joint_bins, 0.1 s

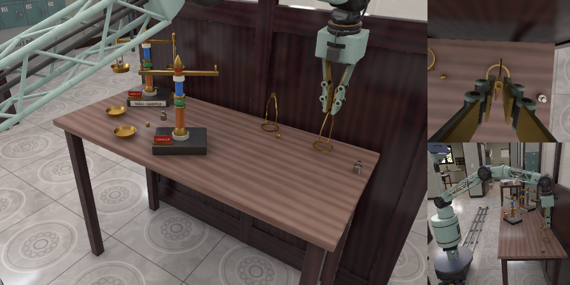R joints 32 60 43 2 71 -17, 963 -567 931, 12 -3 -99, -26 -97 0, 15. Torso joints 11. Base. Camera -105 -638 1365, 79 35 -50, 42 -91 2

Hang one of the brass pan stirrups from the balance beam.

127 122 136 129 127 121 13 128 128 128 128
